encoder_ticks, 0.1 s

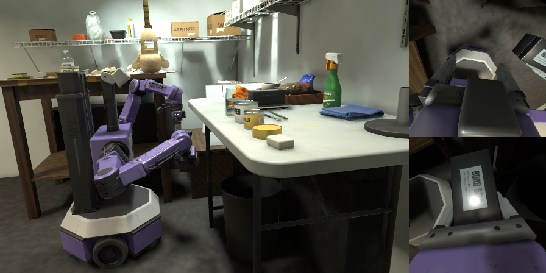R joints 121 92 75 129 104 80 -62, 401 -218 488, 18 68 -71, 97 -26 0, 74. L joints 160 10 56 95 7 -98 87, 380 0 590, 0 0 -100, 0 -100 0, 94. Torso joints 139. Camera 258 -1555 952, 16 96 -24, 98 -18 -4
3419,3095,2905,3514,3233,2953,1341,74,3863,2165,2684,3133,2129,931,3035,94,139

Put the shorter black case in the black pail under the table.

3383,2991,2862,3357,3255,2915,1265,68,3863,2165,2683,3133,2129,931,3034,94,139
